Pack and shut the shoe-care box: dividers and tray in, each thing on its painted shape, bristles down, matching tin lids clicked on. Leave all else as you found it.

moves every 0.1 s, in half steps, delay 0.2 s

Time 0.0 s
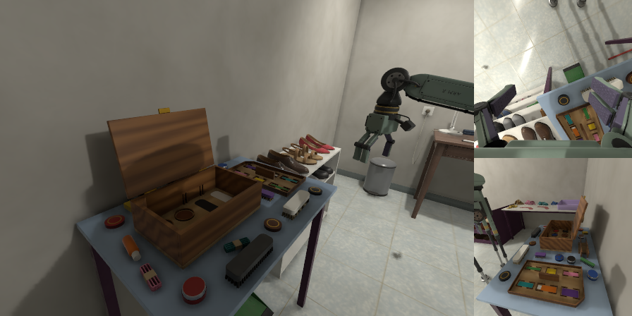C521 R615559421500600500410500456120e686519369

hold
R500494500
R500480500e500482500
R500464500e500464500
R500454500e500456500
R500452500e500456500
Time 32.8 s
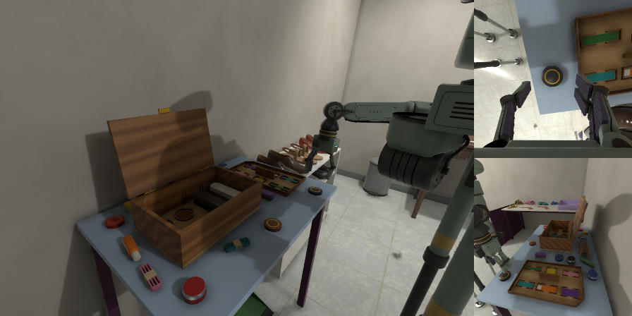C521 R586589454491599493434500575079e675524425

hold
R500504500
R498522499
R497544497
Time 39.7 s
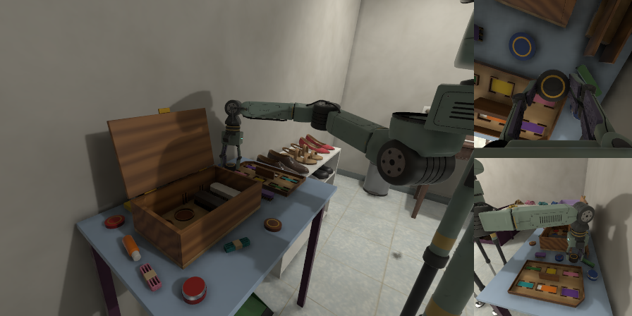C521 R496592480497599489406500533055e583532458

R500482482500504500500
R501462462498510499500
R504438437497516497500
R501426419495522496500
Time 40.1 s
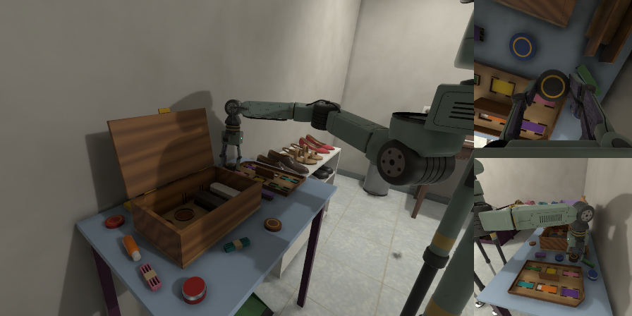C521 R496591479497599489406501534055e584531458

R493426404495526496500
R482438395495528496500
R460462392495528496500
R439484390497532497500
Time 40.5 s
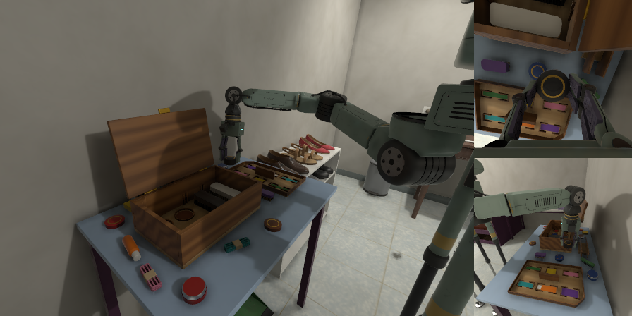C521 R495577462497599488412503548055e587522457

R425502391498536499500
R427510395500538500500
R431514396502540501500
R434516393505542504500
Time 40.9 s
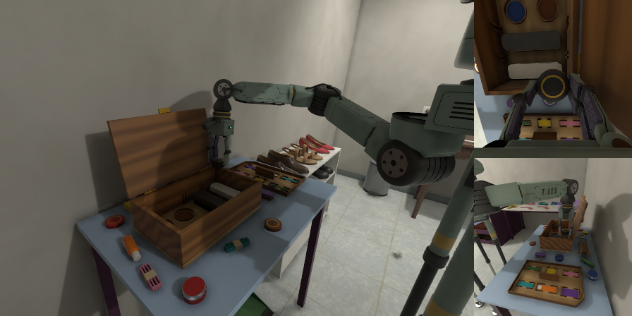C521 R484572438496599488427505568055e576517453

R440522391505540504500
R444528387503540503500
R442540392502542501500
R439548403502540501500
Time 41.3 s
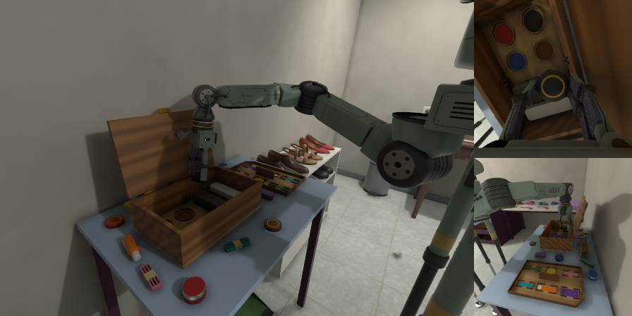C521 R469576415492599492450503587055e561515445

R437552417502534501500
R439552432502528501500
R453542457502520501500
R465532476502514501500
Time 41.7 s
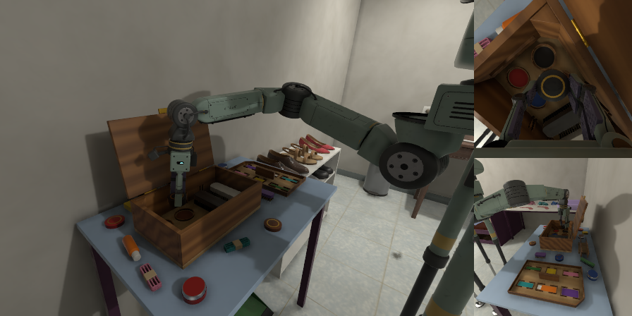C521 R455587392490599497480501598055e541518430

R481518492
hold
hold
hold
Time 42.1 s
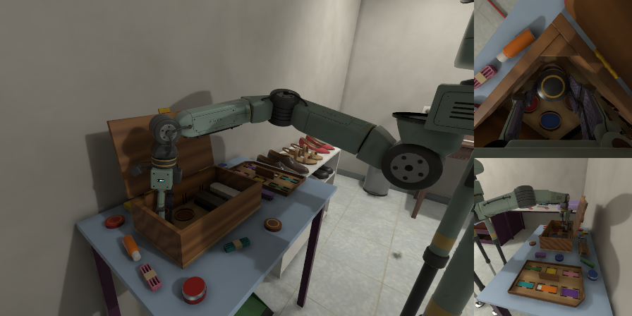C521 R448593387490599498488500599055e536521425

hold
R501518498
R501536498
R501542498502498501500
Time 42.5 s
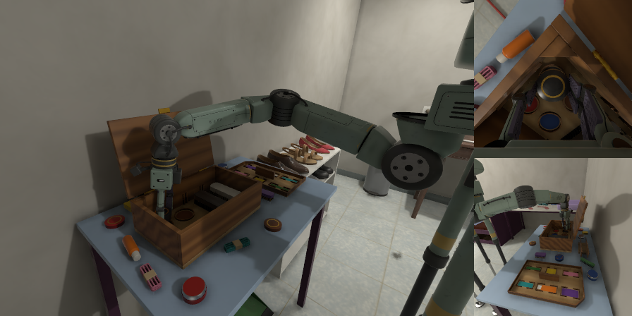C521 R448593387490599498488500599055e536522426

R501532498
R500514500
hold
R500502500
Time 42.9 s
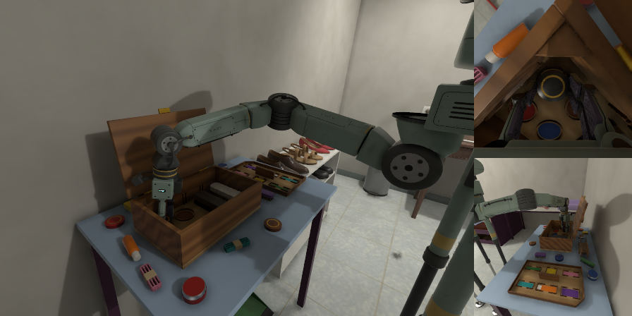C521 R449601387489599499487500599055e536525426

R500502500
R500502500500500500510
R500502500498500499507
hold
hold
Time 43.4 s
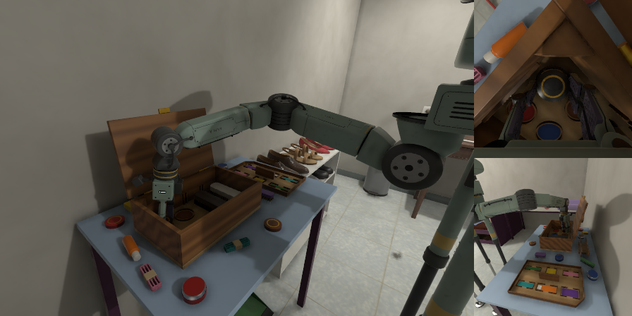C521 R449601387489599499487500599055e536525426

hold
hold
R504466501502500501509
R509432502
R516424503500500497500
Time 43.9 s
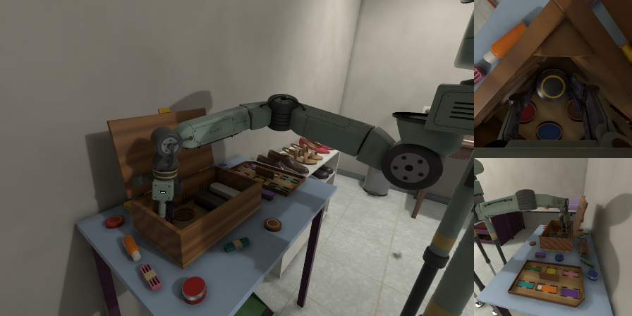C521 R449601387490599498487500599063e536525426

R523434501
R514430493498502493494
R498426480498506490491
R475444458499512492500
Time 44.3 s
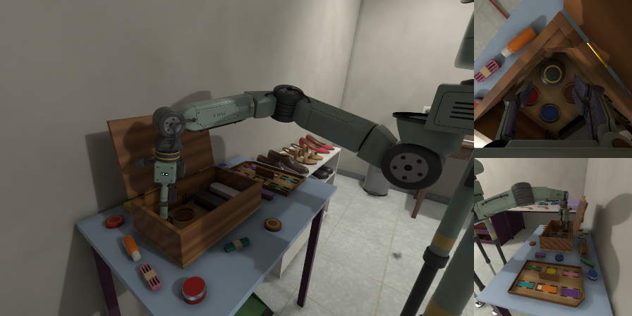C521 R452587387490599499487500599071e539517427

R459468441501516493500
R457488445502514494500
R469500460503510497500
R484500479501506498500
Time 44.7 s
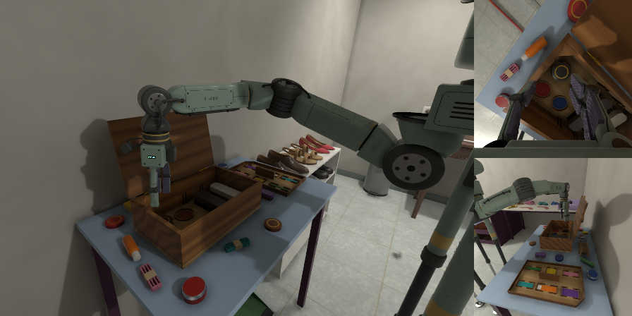C521 R446574377497600498496501600062e530514413

R495500493
hold
hold
B504502501
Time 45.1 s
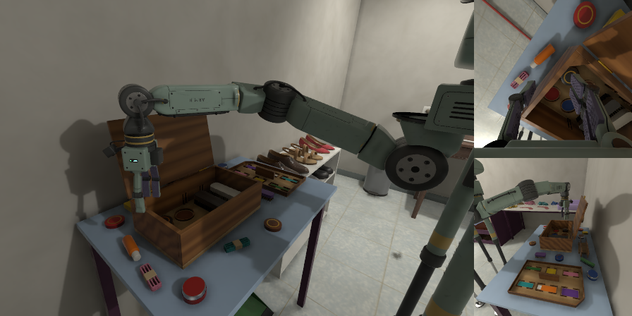C521 R444574374498600500500500600062e528515409

B515508505
B528515510
B537519513
B536518513
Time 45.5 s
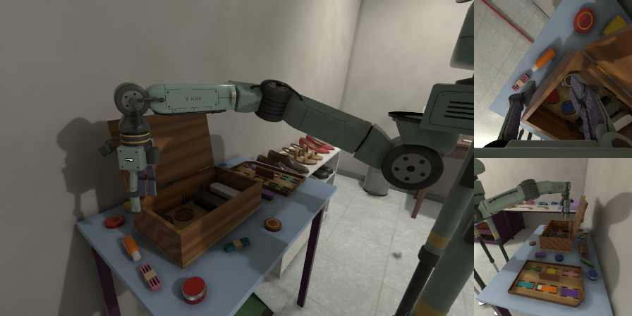C521 R437574372497600499499500600062e520515409

B525513509
B510505504
hold
hold
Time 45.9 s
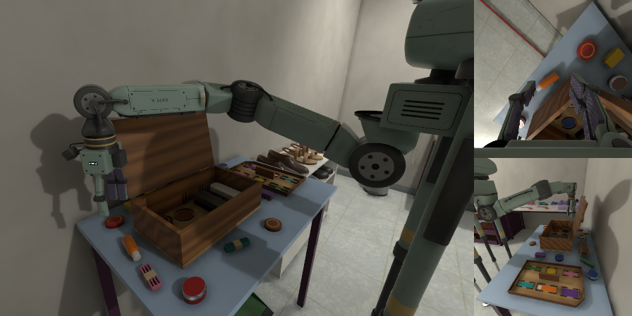C521 R422575370498600499496501600062e506515409

hold
hold
hold
R500502497
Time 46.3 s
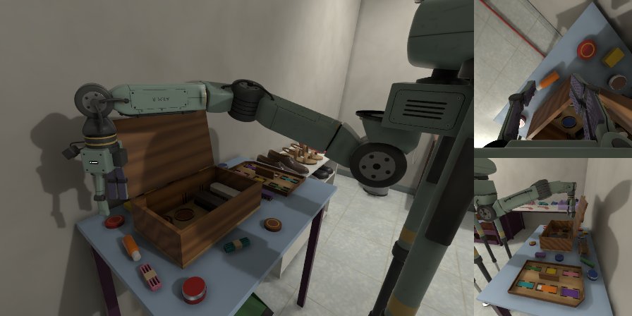C521 R423574370498600499496500600062e506515409

R487512484500504500500
R475522468501508498500
R467534453500512497500
R463542448500514497500
R468540457501512498500
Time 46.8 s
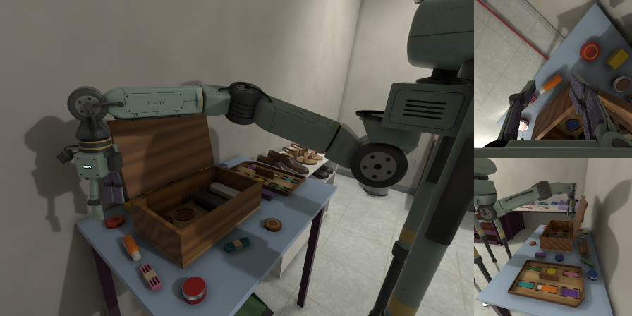C521 R421577366498600500499500600062e504517404

R478532471502508501500
R489516488
R495504496
R500500500500500500500
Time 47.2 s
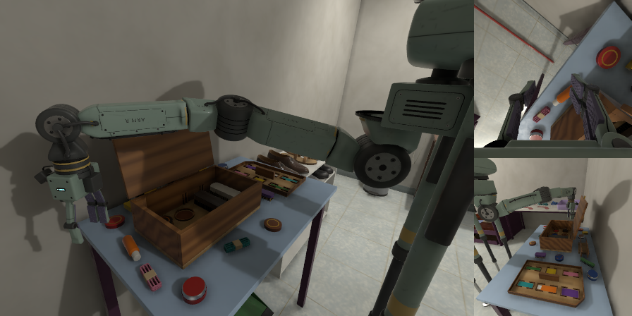C521 R414585357500600500508500600062e498525390

hold
R500496503500498500482
R498476514503492500500
R499456526507486501500
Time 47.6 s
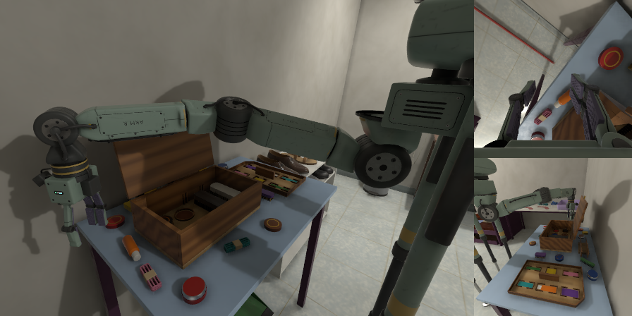C521 R414585357500600500507500600062e498525390

R501450530507486501500
R502456528507488501500
R501476517506492500500
R500492506
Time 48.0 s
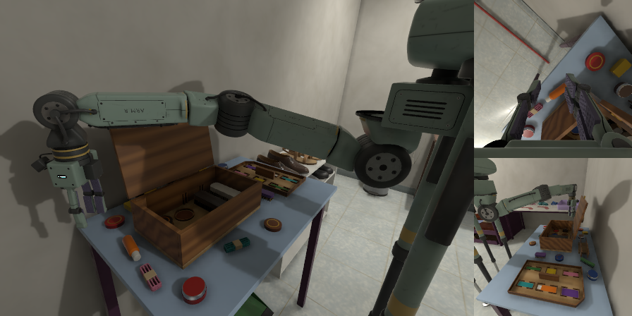C521 R414576362499600505498495600045e499520391

R500500500
hold
B499499500
B495495500
B488487500
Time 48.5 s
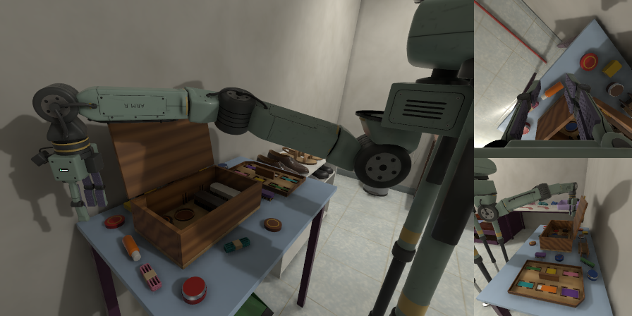C521 R414574363499600506496494600044e499519390

B481478500
B475471499
B471466499
B470465500
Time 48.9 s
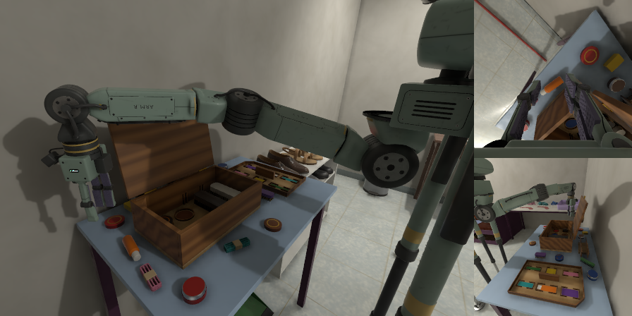C521 R423575365500600506496494600044e510519392

B472467500
B476473500
B483481500
B491490500
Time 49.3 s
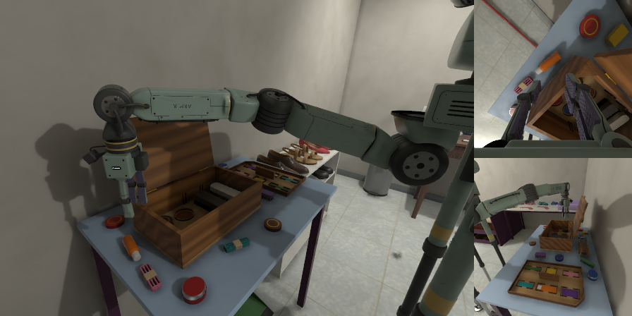C521 R440574368499600506496494600044e525519395

hold
hold
hold
hold
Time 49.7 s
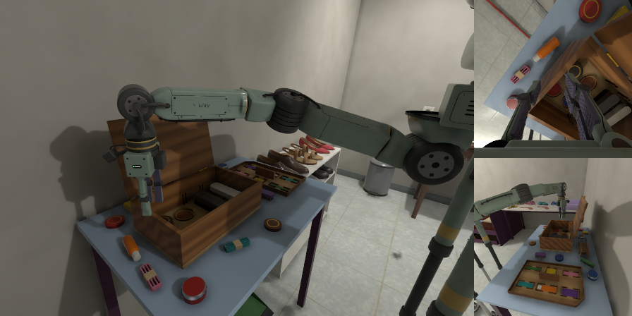C521 R448574369499600506496494600044e532519396

hold
hold
R501484514503494500500
R502464531507486501500
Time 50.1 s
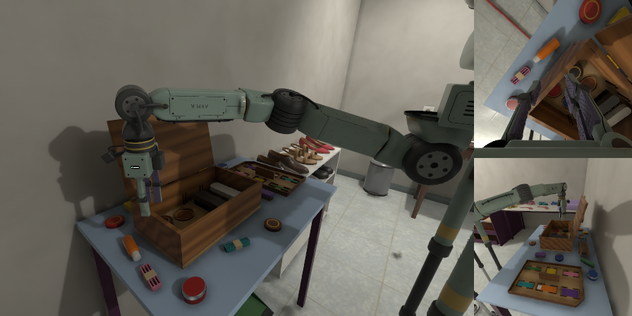C521 R447574369499600506496494600045e532519396

R502442549510478501500
R503428561513472500500
R503418571516468503500
R503412576517466504500
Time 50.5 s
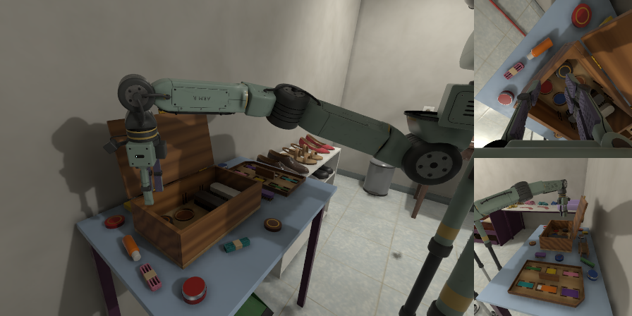C521 R447565377498599512484488598044e534514399

R504412575516466503500
R502414575516466503500
R502414575516466506500
R504414575515464510500
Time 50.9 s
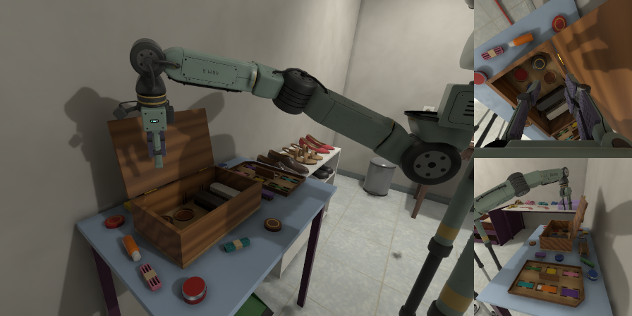C521 R448546394491597522460476588044e540504404

R505412580515462513500e537476561
R505418580514462512500e530498563
R499436575512468510500e525502551
R492450567509474511500e519504540
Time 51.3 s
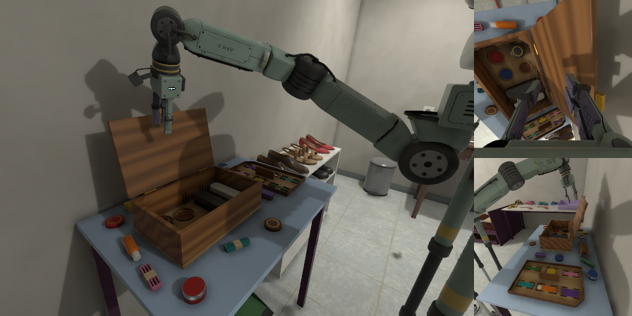C521 R449527410476593528440463571044e548499415

R492466556508480509500e514506530
R492482540505486507500e510502519
R493492520
hold
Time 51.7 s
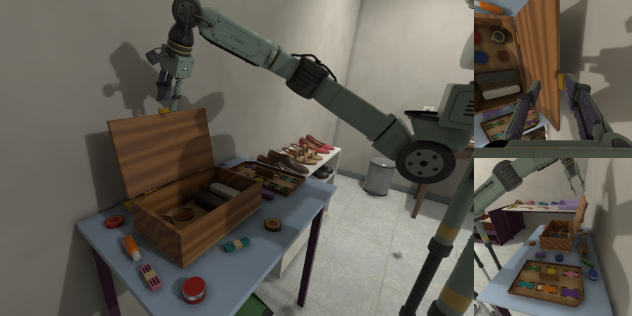C521 R448517424464589529431454556044e551499422

hold
hold
hold
hold
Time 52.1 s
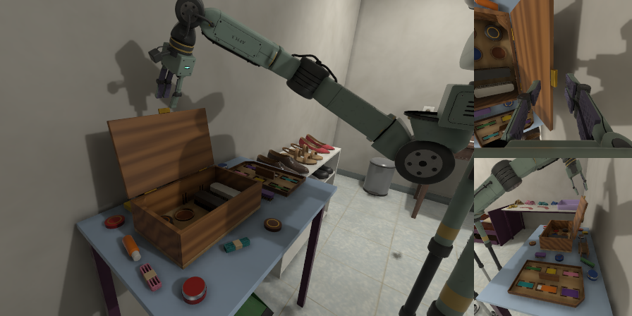C521 R447516426463588529430453555044e551499422

R494518510500500500496
R487536518
R484540518500502500500
R487534512
R492518506
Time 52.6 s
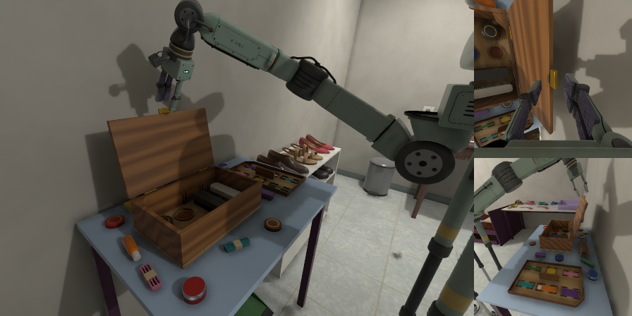C521 R445521428463588529430453555041e550502424

hold
hold
hold
R500500500500500500482
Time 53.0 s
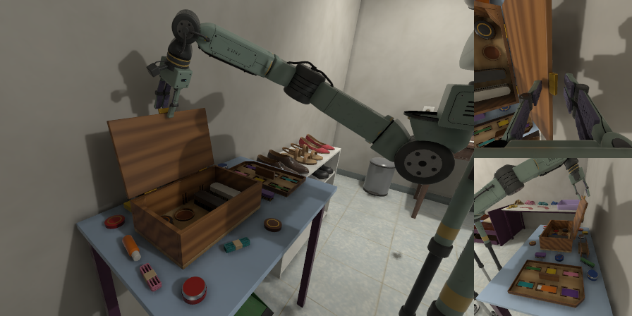C521 R444525429463588529431453555040e550503424

hold
hold
hold
hold
hold
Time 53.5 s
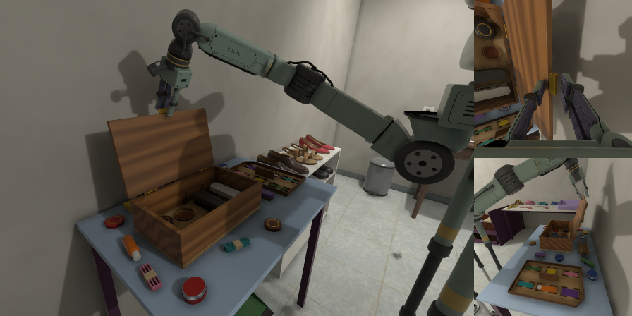C521 R444525429463588529431453555025e550503424

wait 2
R516498487502500501500e512502520
R533494473505500504500e524504539
R548492462505500507500e535500546
R556496456503500505500
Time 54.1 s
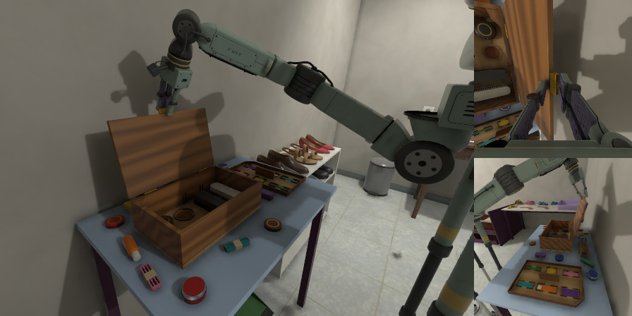C521 R446524428462588530431452555023e553503428

R562502453503500505500e537496540
R563506451505500507500e526512538
R563512451506500505500e524516534
R560518451505500504500
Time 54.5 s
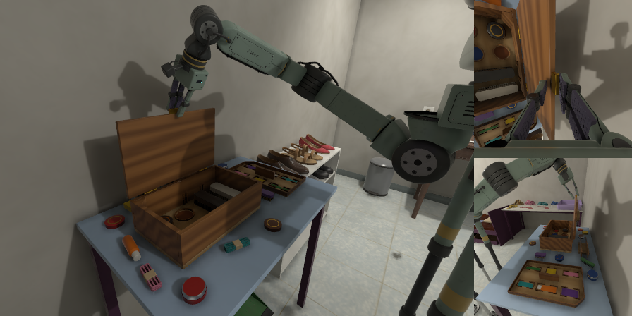C521 R459524418457584533434446552023e561504438

R561526450503500505500
R559530453505500507500
R559538453505500507500
R555542455506500505500
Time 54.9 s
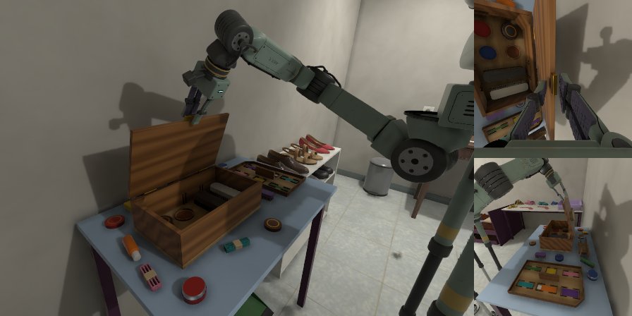C521 R472528407453580537437440550023e566505443

R552548458505500504500
R549554461503500505500e499512504
R545558462505500507500e495516503
R543562465505500507500
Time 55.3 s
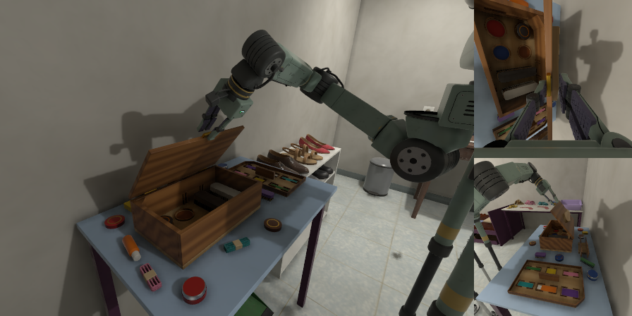C521 R485537398448575540441434547023e568506445

R539568467505500507500
R535566472506502505500
R529566475506502505500
R523562480505500507500
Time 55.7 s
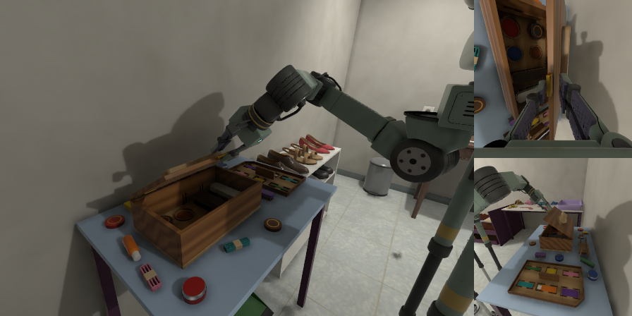C521 R494551390444570544445429544023e566508445

R517556486503500505500e484504489
R515552489503500503500e484502489
R511546491503500503500
R508542494502500504500
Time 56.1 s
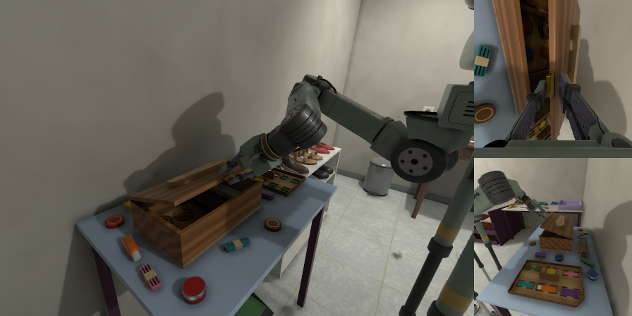C521 R498565386441566547448425541023e562510442

R505538497502500504500
R504532498503500503500
R503530497
R501528498502500501500
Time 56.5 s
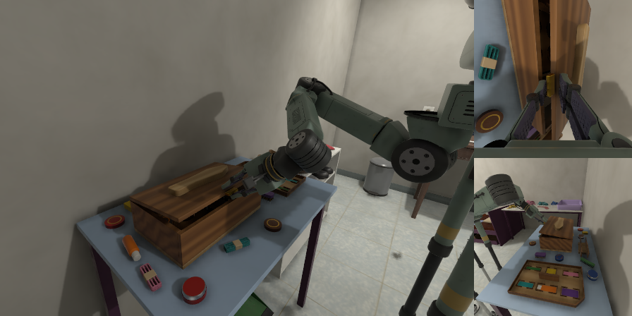C521 R500574385439563548451423539023e558513440

R501522498
R501518498502500501500
R500510500
hold
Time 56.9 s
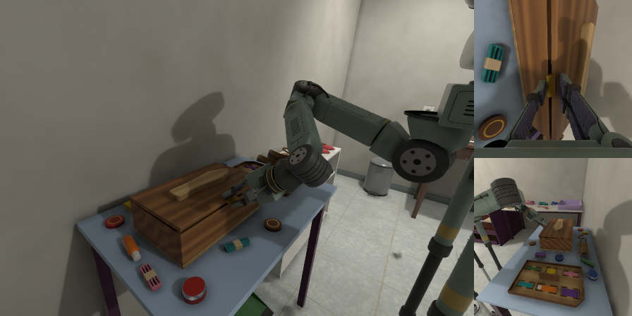C521 R500580385439562549451422538023e556515439

R502500501
hold
R504496498500500500505
R521478484
R534460469498502499500
